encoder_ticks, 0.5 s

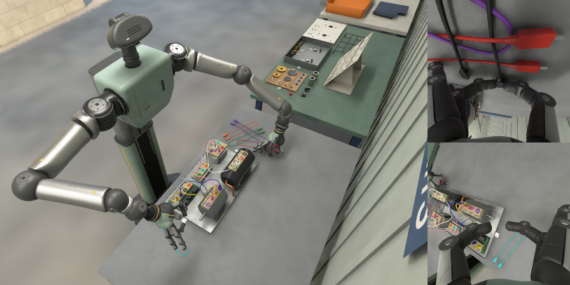R joints 79 85 -85 116 -47 10 -168, 521 -323 249, 40 49 -77, 42 -85 -32, 22, tips 0 -21 129, 23 101 131, 0 19 130, -23 103 129. L joints 69 36 -105 38 -56 39 -71, 600 335 1, -1 -49 -87, 98 15 -10, 7, tips 0 15 128, 23 -96 135, 0 -10 130, -23 -91 139. Torso joints 820. Base. Camera 905 -640 1247, -38 54 -75, 84 55 -4
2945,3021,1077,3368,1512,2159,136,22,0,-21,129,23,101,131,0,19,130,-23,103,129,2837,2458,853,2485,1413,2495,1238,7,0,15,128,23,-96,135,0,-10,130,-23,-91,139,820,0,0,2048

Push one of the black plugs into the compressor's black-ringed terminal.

2945,3021,1078,3369,1512,2159,136,22,0,-20,129,23,104,128,0,19,130,-23,103,128,2906,2603,966,2679,1339,2443,1314,0,0,9,125,23,-89,140,0,1,125,-23,-88,141,820,0,0,2048
